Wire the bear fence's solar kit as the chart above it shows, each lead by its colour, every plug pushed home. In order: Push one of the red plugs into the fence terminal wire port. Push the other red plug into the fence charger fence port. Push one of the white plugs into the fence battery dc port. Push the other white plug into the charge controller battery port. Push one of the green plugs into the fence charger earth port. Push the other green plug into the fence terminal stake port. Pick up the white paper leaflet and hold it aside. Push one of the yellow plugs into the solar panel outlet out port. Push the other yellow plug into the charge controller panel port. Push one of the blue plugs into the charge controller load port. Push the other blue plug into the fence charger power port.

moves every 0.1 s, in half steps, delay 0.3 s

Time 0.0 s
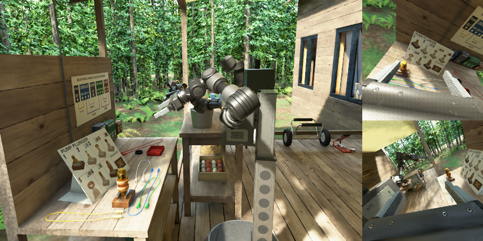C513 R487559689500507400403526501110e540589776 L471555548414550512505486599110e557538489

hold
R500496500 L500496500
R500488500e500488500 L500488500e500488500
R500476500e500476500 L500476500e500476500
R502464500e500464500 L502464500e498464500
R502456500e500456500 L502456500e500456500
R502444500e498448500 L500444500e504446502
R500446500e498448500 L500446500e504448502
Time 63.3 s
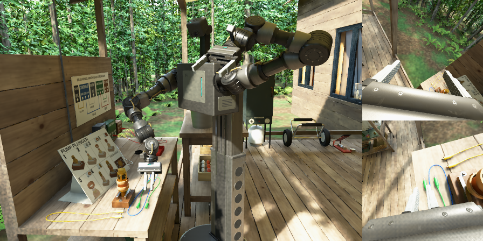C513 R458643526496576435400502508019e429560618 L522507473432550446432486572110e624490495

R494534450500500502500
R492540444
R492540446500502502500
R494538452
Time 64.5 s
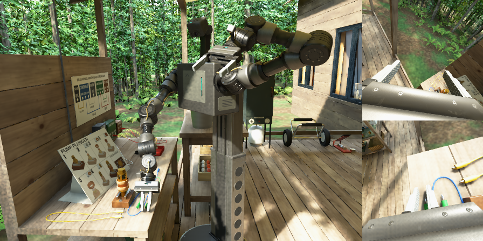C513 R456658506495576435400500509019e453570603 L522507473432550446432486572110e624490495

R501502534
R501502534
R501502534
R501502532
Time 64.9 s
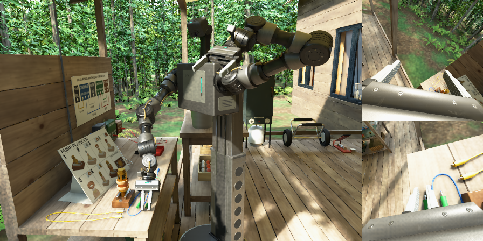C513 R457658509495575434400500509019e449570606 L522507473432550446432485572110e624490495

R501502530
R499502524
R501502518
R500502512
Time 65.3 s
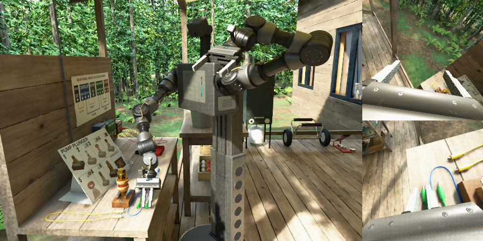C513 R457658515495575434400500509019e444570610 L522507473432550446432485572110e624490495

R500502508
hold
hold
R500502502500500500482
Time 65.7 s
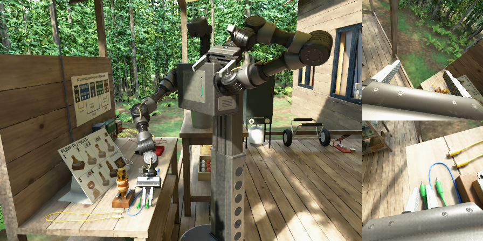C513 R457658518495575434400500509019e441570612 L522507473432550446432485572110e624490495

hold
hold
R502502502
R502498502
R502484502
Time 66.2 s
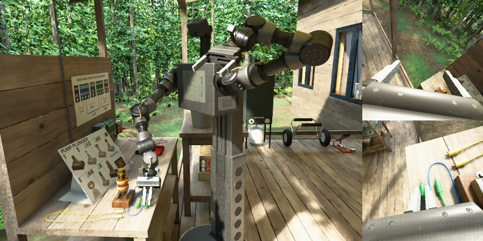C513 R456658518494575434400500509013e441570612 L522507473432550446432485572110e624490495

R502464500
R500440500
R498420504
R498398510498498500500
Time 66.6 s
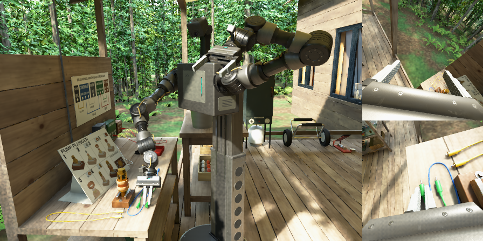C513 R457657518495575435400500509012e440569613 L522507473432550446432485572110e624490495

R497382514494496500500
R495372518492494500500e443420522
R495368520492494500500
R495364522492494500500
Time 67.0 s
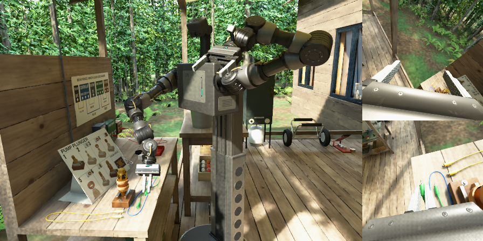C513 R457643519495575434400500508012e432560614 L522507473432550446432485572110e624490495

R497366522492496500500
R497362520490496500500
R497366520490494500500
R495366522492494500500e473406529
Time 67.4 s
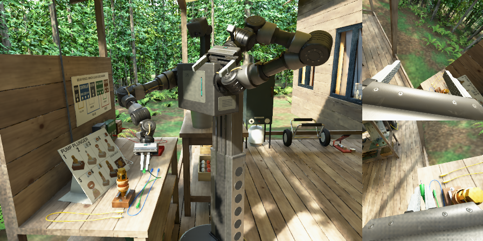C513 R456614523497571429400501504012e421545619 L522507473432550446432485572110e624490495

R495368524492496500500e479404529
R493366526492496500500e483400535
R493368530492494500500
R489370534492494500500
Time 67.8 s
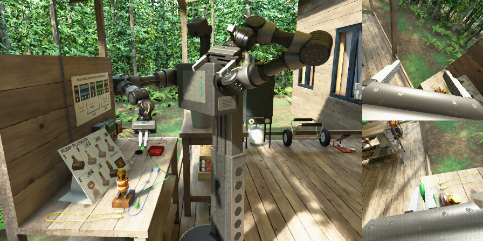C513 R455587528500566425400501501012e414528625 L522507473432550446432485572110e624490495

R486370537492496500500
R484370541492496500500
R482372545492494500500
R482376549492494500500e493432582
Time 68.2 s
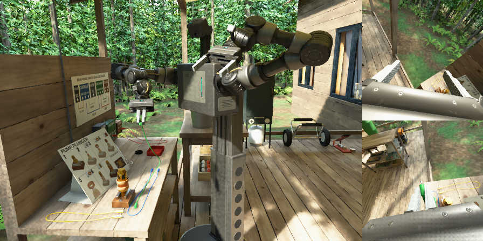C513 R454565533502562422400501498012e411510634 L522507473432550446432485572110e624490495

R478378551490494500500e499434586
R476378557490494500500
R474384559490494500500
R471388563492496500500
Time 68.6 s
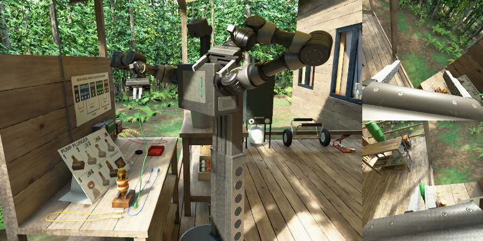C513 R450540542505558419400501495012e409495648 L522507473432550446432485572110e624490495

R471396563492496500500
R472408559492496500500
R476422553494496500500
R478438543494496500500
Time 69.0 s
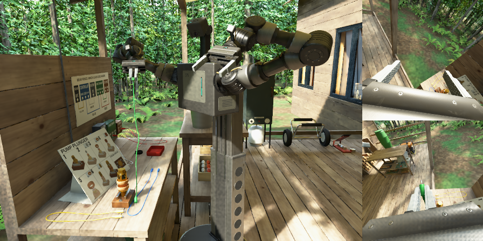C513 R444514555508552415400500491012e410485666 L522507473432550446432485572110e624490495

R483450533e510488544
R487466523
R493478516498498500500
R498490506
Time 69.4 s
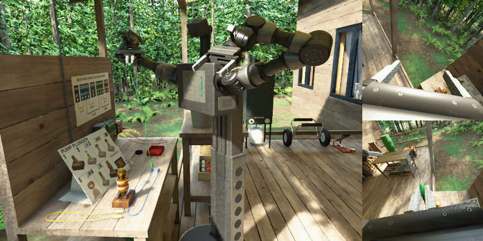C513 R440500564510548413401500488012e411482680 L522507473432550446432486572110e624490495

hold
R498500500
hold
hold
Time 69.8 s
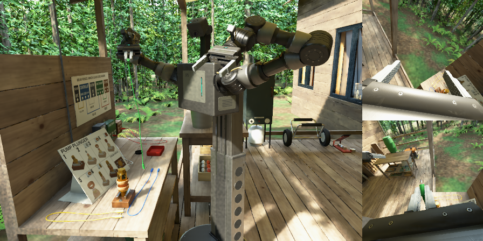C513 R438495568511547412401500487012e412481685 L522507473432550446432486572110e624490495

hold
hold
hold
hold
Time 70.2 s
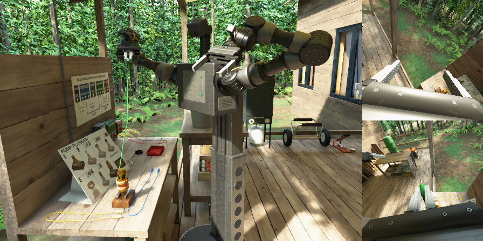C513 R438495568511547412401500487012e412481685 L522507473432550446432486572110e624490495

hold
hold
hold
hold
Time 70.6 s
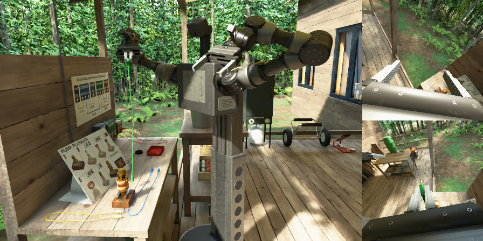C513 R438495568511547412401500487012e412481685 L522507473432550446432486572110e624490495

hold
hold
hold
hold
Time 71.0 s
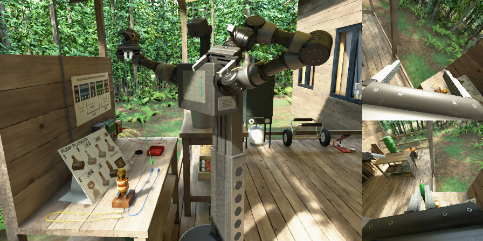C513 R438495568511547412401500487012e412481685 L522507473432550446432486572110e624490495

hold
hold
hold
hold
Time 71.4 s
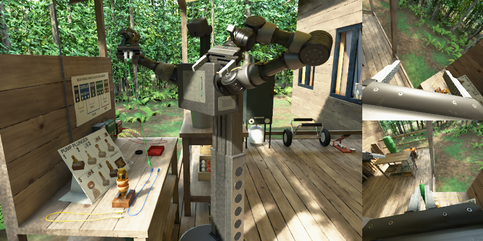C513 R438495568511547412401500487012e412481685 L522507473432550446432486572110e624490495

hold
hold
hold
hold
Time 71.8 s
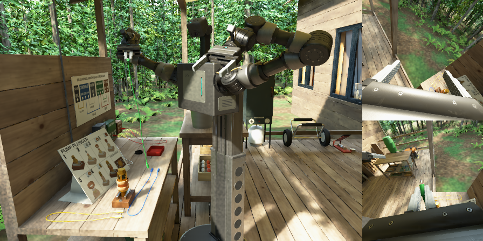C513 R438495568511547412401500487012e412481685 L522507473432550446432486572110e624490495

hold
hold
hold
hold
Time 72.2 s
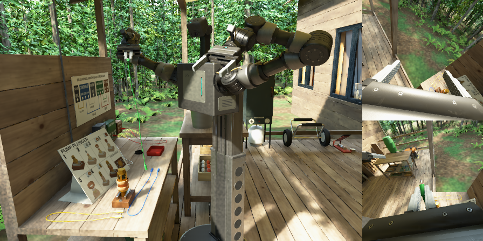C513 R438495568511547412401500487012e412481685 L522507473432550446432486572110e624490495

hold
hold
hold
hold
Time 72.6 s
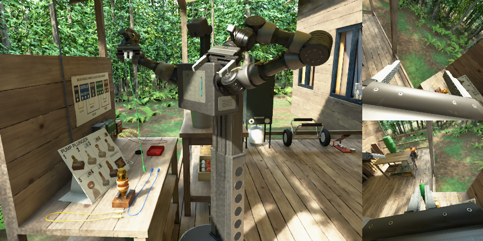C513 R438495568511547412401500487012e412481685 L522507473432550446432486572110e624490495

hold
hold
hold
hold
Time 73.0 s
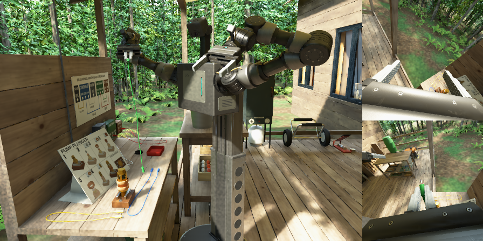C513 R438495568511547412401500487012e412481685 L522507473432550446432486572110e624490495

hold
hold
hold
hold
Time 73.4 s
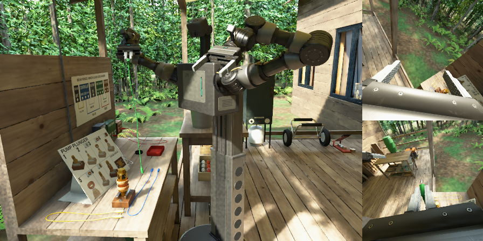C513 R438495568511547412401500487012e412481685 L522507473432550446432486572110e624490495

hold
hold
hold
hold
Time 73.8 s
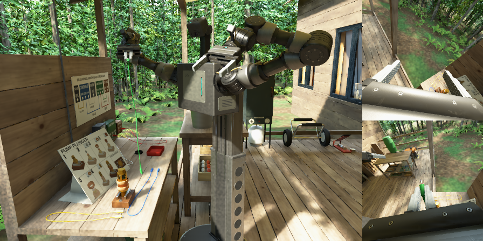C513 R438495568511547412401500487012e412481685 L522507473432550446432486572110e624490495

hold
hold
hold
hold
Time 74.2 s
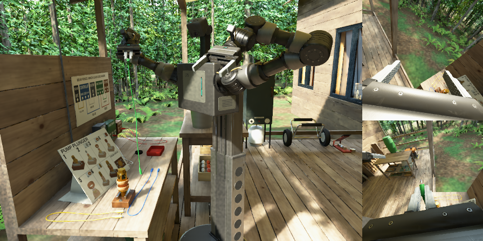C513 R438495568511547412401500487012e412481685 L522507473432550446432486572110e624490495

hold
hold
hold
hold
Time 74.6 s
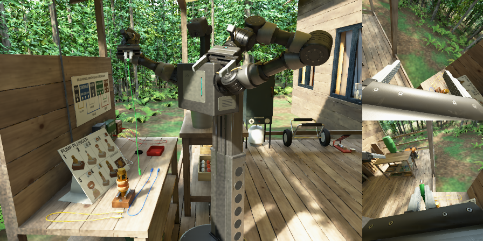C513 R438495568511547412401500487012e412481685 L522507473432550446432486572110e624490495

hold
hold
hold
hold
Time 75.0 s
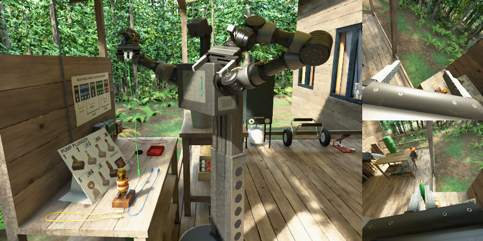C513 R438495568511547412401500487012e412481685 L522507473432550446432486572110e624490495

hold
hold
hold
hold
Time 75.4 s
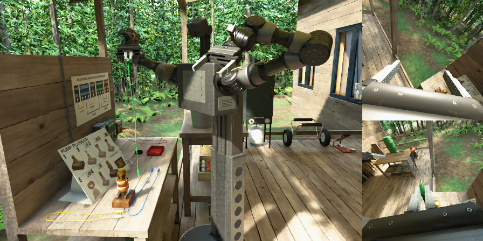C513 R438495568511547412401500487012e412481685 L522507473432550446432486572110e624490495

hold
hold
hold
hold
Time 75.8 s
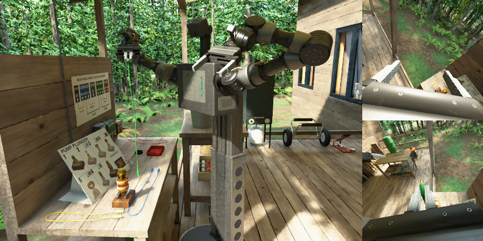C513 R438495568511547412401500487012e412481685 L522507473432550446432486572110e624490495

hold
hold
hold
hold
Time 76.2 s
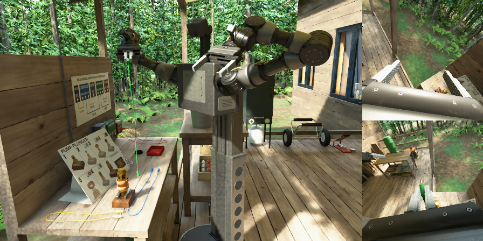C513 R438495568511547412401500487012e412481685 L522507473432550446432486572110e624490495

hold
hold
hold
hold
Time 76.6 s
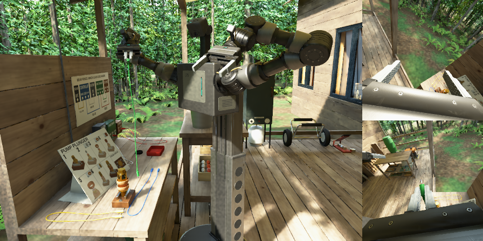C513 R438495568511547412401500487012e412481685 L522507473432550446432486572110e624490495

hold
hold
hold
R500502502
